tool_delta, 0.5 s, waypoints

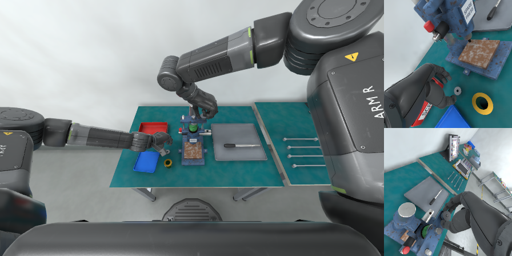R 48 385 360, 0 100 0, 99 0 12, 21, tips 15 28 125, 24 63 126, 7 66 126, -10 40 66, -21 39 59. L -145 632 350, 0 100 -1, -50 0 -87, 41, tips 15 -19 125, 24 -75 125, 6 -75 125, -10 -40 66, -21 -39 59. Base. Head 0 52. Camera 1444, 0 79 61, 100 0 0

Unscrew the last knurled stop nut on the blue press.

R500500500501500376482t502529488i498487494m499485493r500500495l502500496 L500500500500500500501t500499500i500501500m500500500r500500499l500500500 B500500500
